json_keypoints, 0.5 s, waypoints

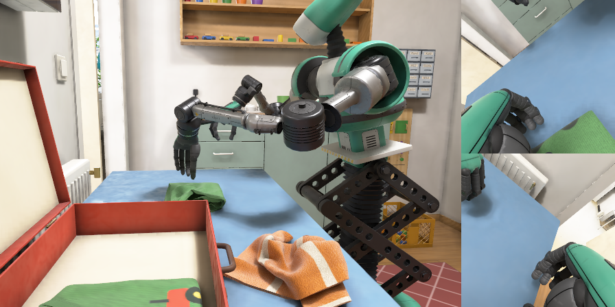R 432 -194 142, -1 0 -100, 100 1 -1, 34, tips 15 22 124, 21 71 125, 4 71 125, -13 71 122, -28 74 109. L 559 54 59, 0 5 -100, -5 100 5, 40, tips 15 -19 124, 21 -74 125, 4 -74 125, -13 -75 121, -28 -77 109. Base. Camera 578 1138 304, -12 -98 -17, -99 13 1
{"right": {"points": [432.8, -194.3, 261.8, 404.9, -194.4, 142.0, 459.0, -194.0, 141.6], "thumb": [15.1, 22.2, 124.3], "index": [21.0, 71.3, 125.5], "middle": [4.2, 71.5, 125.1], "ring": [-12.9, 71.5, 122.1], "little": [-27.8, 73.9, 109.0]}, "left": {"points": [558.6, 48.0, 179.3, 557.3, 84.2, 61.0, 560.1, 24.6, 57.8], "thumb": [15.2, -19.1, 124.3], "index": [20.7, -73.9, 125.3], "middle": [4.2, -73.9, 125.4], "ring": [-12.9, -75.4, 121.3], "little": [-27.6, -77.0, 109.2]}, "base": [0.0, 0.0, 0.000]}

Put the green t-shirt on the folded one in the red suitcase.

{"right": {"points": [432.8, -194.3, 261.8, 404.8, -194.4, 142.0, 459.2, -194.0, 141.6], "thumb": [15.1, 22.3, 124.3], "index": [21.0, 71.1, 125.5], "middle": [4.1, 72.0, 125.2], "ring": [-13.0, 71.5, 122.1], "little": [-28.0, 73.6, 109.2]}, "left": {"points": [559.0, 42.3, 146.4, 557.0, 80.7, 28.9, 560.4, 21.4, 24.6], "thumb": [15.4, -19.0, 124.3], "index": [20.7, -73.6, 125.3], "ring": [-12.9, -75.2, 121.3], "little": [-27.5, -76.6, 109.2]}, "base": [0.1, 0.0, 0.000]}
